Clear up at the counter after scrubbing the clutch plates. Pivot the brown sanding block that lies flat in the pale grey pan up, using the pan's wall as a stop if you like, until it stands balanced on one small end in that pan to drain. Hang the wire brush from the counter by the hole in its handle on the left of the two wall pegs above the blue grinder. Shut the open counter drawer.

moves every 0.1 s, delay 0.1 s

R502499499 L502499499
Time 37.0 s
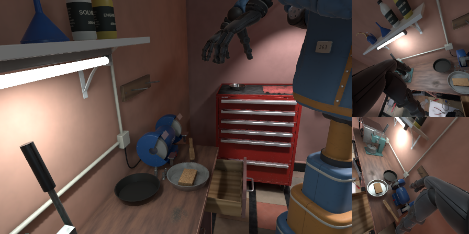C520 R549529542500600500406500467096t517487622i529606624m506607625r482607621e626436582 L544519433500600500594500533096t517513622i529394624m506393625r482393621e605491374

hold
R502502499e499506502 L502502499e499507502
R502505499e500512504 L502506499e499514503
R501508499e500516504 L502509500e499518503
R501511499e500518503 L501511500e499519503
R502515499e500520503 L501514499e499522503
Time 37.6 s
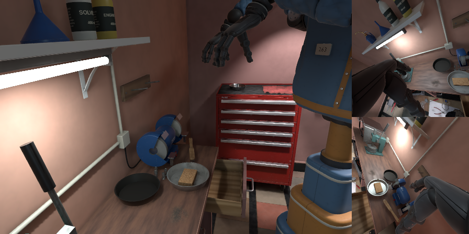C520 R549532542500600500406500467096t517487622i529606624m506607625r482607621e627440583 L544522433500600500594500533096t517513622i529394623m506393625r482393621e605496375

R502517499e500522503 L502517499e499525502
R502519499e499525503 L502520499e499527502
R502523499e498527504 L502523499e499529502
R502524499e497528504 L501524499e499530502
R502522499e498525503 L501522499e499528502
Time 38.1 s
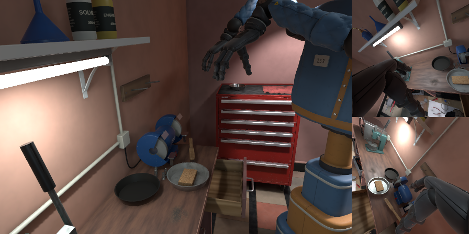C520 R549543542500600500406500467096t517487622i529606624m506607625r482607621e627453585 L544533433500600500594500533096t517513622i529394623m506393625r482393621e604510376

R501518499e499522501 L502519499e499524502
R501519499e498522501 L502519499e498524502
R502519499e498522501 L502519499e498524502
R502517499e499520500 L502518500e498522502
R501516500e499519499 L501516500e498521502
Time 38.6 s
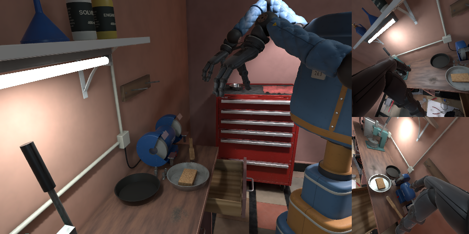C520 R549556541500600500406500467096t517487622i529606624m506607625r482607621e627466586 L544546433500600500594500533096t517513622i529394623m506393625r482393621e604525376

R501518500e499521500 L501518499e498523502
R502520499e498522500 L502520499e498525501
R502519499e498521500 L502519499e498524501
R501517499e499519500 L501517499e498522501
R502517499e498519499 L501517499e497522501
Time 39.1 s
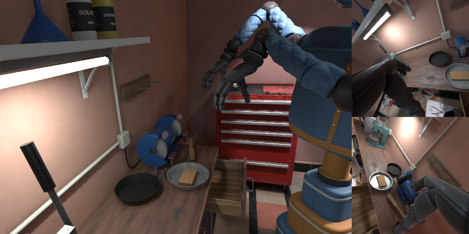C520 R549567542500600500406500467096t517487622i529606624m506607625r482607621e627477585 L544557433500600500594500533096t517513622i529394623m506393625r482393621e603538377

R502517499e499519499 L502518499e497523501
R501517499e499520499 L502518499e497523501
R501519499e498521499 L501520500e497524501
R502520499e498520499 L501520500e497524501
R502518500e498519499 L502518499e497524501
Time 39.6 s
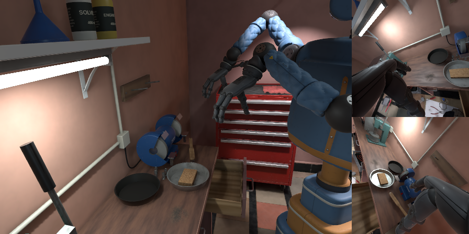C520 R548578541500600500406500467096t517487622i529606624m506607625r482607621e627488585 L544568433500600500594500533096t517513622i529394623m506393625r482393621e601551377

R501517500e498519499 L502517499e497523501
R501518499e497519498 L502518499e496523501
R502520499e497520498 L501520499e496525501
R502519499e498519498 L501519500e496524501
R501517499e498518498 L501518500e496523502
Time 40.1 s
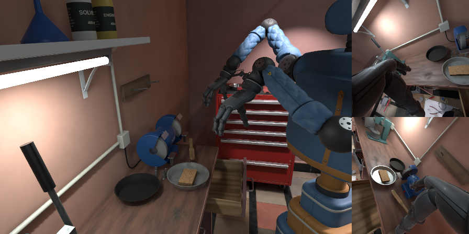C520 R549590541500600500406500467096t517487622i529606624m506607625r482607621e627500584 L544580433500600500594500533096t517513622i529394623m506393625r482393621e599567377

R501516500e498518498 L501516499e496522501
R502517500e498517497 L502517499e495520499
R502518499e497518497 L502518499e495518498
R501517499e497518497 L501518499e495517497
R501517499e497518497 L501518499e494515496
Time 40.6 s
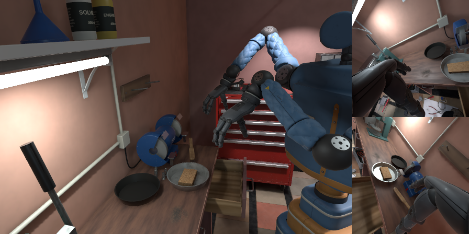C520 R549600541500600500406500467096t517487622i529606624m506607625r482607621e627508582 L544590433500600500594500533096t517513622i529394623m506393625r482393621e597576377

R502518499e497518497 L502518499e494515496
R502518499e497518497 L502518500e494515496
R501517500e497517496 L501517500e494514496
R501517500e497517496 L501517499e494514495
R502518500e497518496 L502518499e494514495
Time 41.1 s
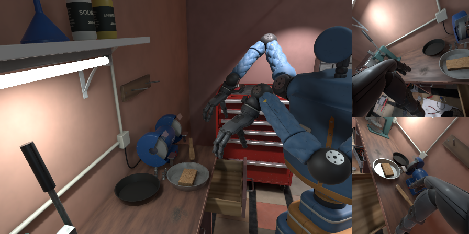C520 R548610541500600500406500467096t517487622i529606624m506607625r482607621e627517580 L544601433500600500594500533096t517513622i529394623m506393625r482393621e594585375

R502517500e498517496 L502517499e493513495
R501517499e497516495 L501517499e493513496
R501518499e496517495 L501518499e493514496
R502518500e498518495 L502518500e493514496
R502515500e500516494 L502516500e492513496
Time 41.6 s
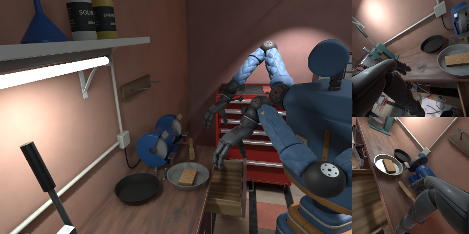C520 R548621541500600500406500467096t517487622i529606624m506607625r482607621e626526577 L544611433500600500594500533096t517513622i529394623m506393625r482393621e590593372

R502512499e501516493 L502512500e492512497
R502509499e501514495 L502509499e493509498
R502506500e500510498 L502505500e496506498
R502503501e499506501 L502502500e498502499
Re498504502
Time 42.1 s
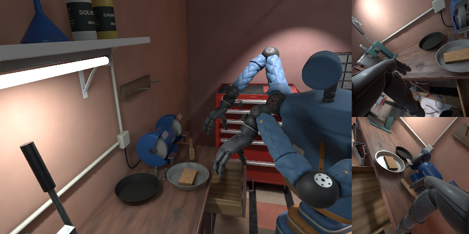C520 R549628541500600500406500467096t517487622i529606624m506607625r482607621e628533574 L544618433500600500594500533096t517513622i529394623m506393625r482393621e586598370

hold
hold
hold
R501498500m500491501r500497501
Rm500466493r502477499
Rm500444472r505443481
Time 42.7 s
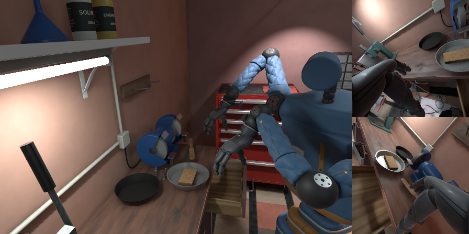C520 R549629541500600500406500467096t517487622i529606624m506606625r482606621e629534574 L544618433500600500594500533096t517513622i529394623m506393625r482393621e586598370

Ri500499500m500449457r505439456
Rm500471461r503459450
hold
Rm500497492
Rm500499495r500500494
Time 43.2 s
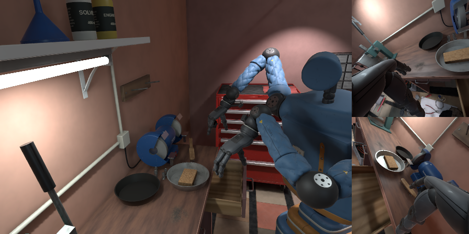C520 R549629542500600500406500467071t517487622i529605624m506545580r487540573e629534574 L544618433500600500594500533096t517513622i529394623m506393625r482393621e586598370

R500500499499500501500t500504501i499494501
R495506500497500502500e494515513
R487513499494502503500t500504501m500500499e491532526
R477521496490504505500t500504501e485551534
R469524490488506506500e480565536
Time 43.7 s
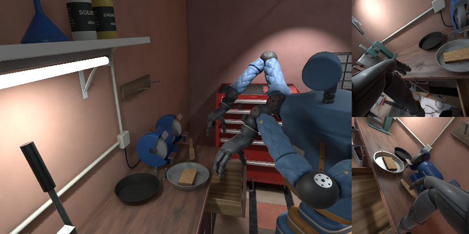C520 R546632541498600495405496468064t517491623i528599625m506544575r487540567e627541580 L544618433500600500594500533096t517513622i529394623m506393625r482393621e586598370

R466521479489509505500
R465513469491511503500t500501500
R467504462494512500500
R470497458497514498500
R474493455500515497500
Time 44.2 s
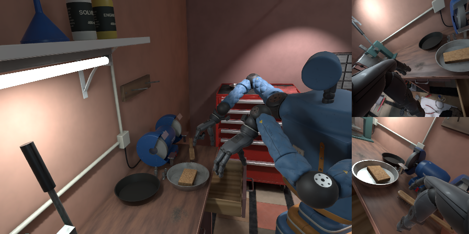C520 R527642527490597477402486487061t517494624i528599625m506544575r487540567e610574593 L544619433500600500594500533096t517513622i529394623m506393625r482393621e586598370

R477491453502515496500
R479491453504515495500
R481491452505515495500
R482493451506515494500e430530443
R482497451508514494500e436521434
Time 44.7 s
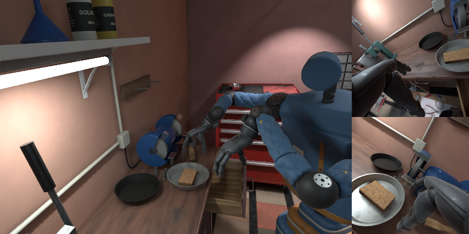C520 R513638502492598484401495516061t517494623i528599625m506544575r487540567e574596578 L544619433500600500594500533096t517513622i529394623m506393625r482393621e586598370

R483503452509514494500
R486508458508512495500
R490510470506508497500
R494509483504505499500
R498504492
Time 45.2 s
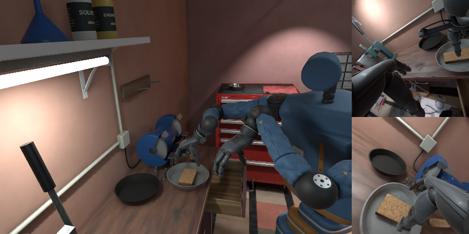C520 R504641479500600498408501538061t517494623i528599625m506544575r487540567e549604546 L544619433500600500594500533096t517513622i529394623m506393625r482393621e586598370

hold
R502499500
hold
hold
hold
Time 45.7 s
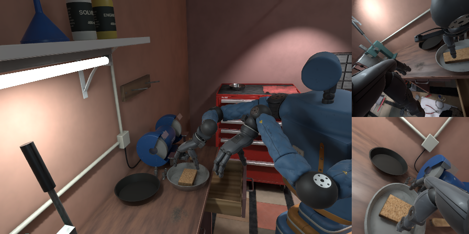C520 R504642477500600500408500540061t517494623i528599625m506544575r487540567e548605543 L544619433500600500594500533096t517513622i529394623m506393625r482393621e586598370

R502498500
R502497500
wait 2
R500504495t500502500i500497500
R498510490t500504501i500495501r500500499
R497517484t500508501i500491501m500500498r500500498
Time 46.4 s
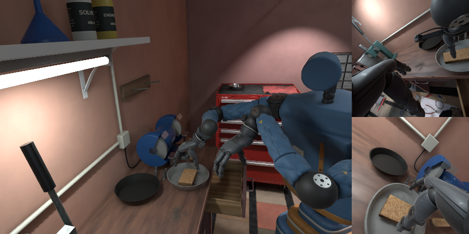C520 R503643477500600500408500540060t517494623i528598625m506544575r487540567e548605542 L544619433500600500594500533096t517513622i529394623m506393625r482393621e586598370

R497522481t500501500i500499500m500500499r500501500
R498524485501501501500
R499523491m500500501r500500501e500508489
R500519495i500502500
R501513499
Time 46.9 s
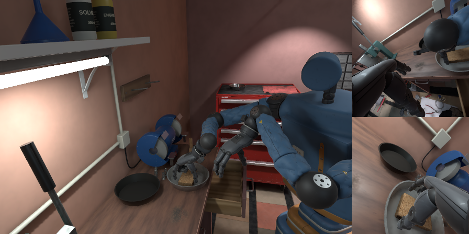C520 R502655469500600501409499541055t517497624i528595625m506544574r487541567e547611534 L544619433500600500594500533096t517513622i529394623m506393625r482393621e586598370

R501507500
R501501500
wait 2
Rt500502500i500497500
Rt500505500i500495500
hold
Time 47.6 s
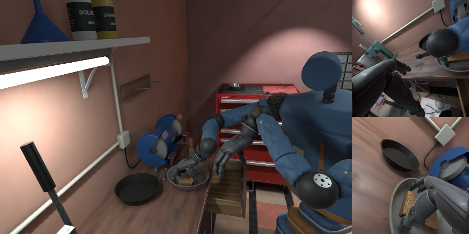C520 R502660469500600501409499541055t517498624i528594625m506544575r487540567e547612534 L544619433500600500594500533096t517513622i529394623m506393625r482393621e586598370

Rt500504500i500495500
Rt500504500i500495500
Rt500504500i500495500
Rt500504500i500495500
Rt500504500i500495500
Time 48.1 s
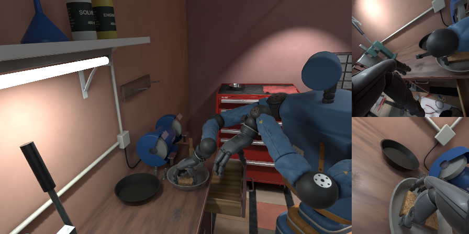C520 R502660469500600501409499541045t517504624i527587625m506544575r487540567e547612534 L544619433500600500594500533096t517513622i529394623m506393625r482393621e586598370

Rt500504500i500495500
Rt500501500i500498500
Rm500500498r500500498
hold
Rt500502500i500498500m500500497r500500498
Rr500500498
hold
R501497500
R501490499499499500500
R500482499498499500500
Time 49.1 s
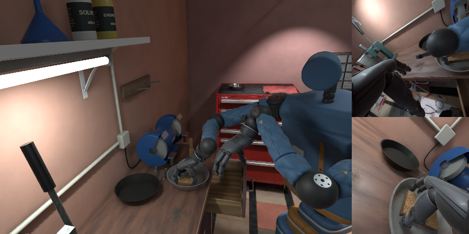C520 R502659469500600501409499541042t517505624i527585625m506544572r487540564e547612534 L544619433500600500594500533096t517513622i529394623m506393625r482393621e586598370

R501475497495500501500
R502472495491500502500
R501476496487500504500
R502483498485500505500
R503488500484500505500
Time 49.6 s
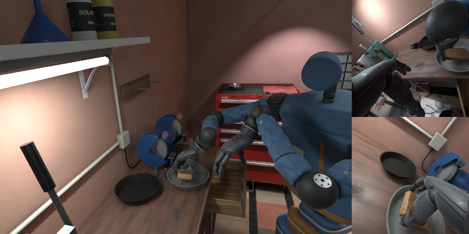C520 R501648467496599487408502540042t517505624i527585625m506544572r487540564e548610539 L544619433500600500594500533096t517513622i529394623m506393625r482393621e586598370

R503489501484500505500e510501523
R503490503484500505500
R503491505483500505500
R504493508483500505500
R505494510484500505500
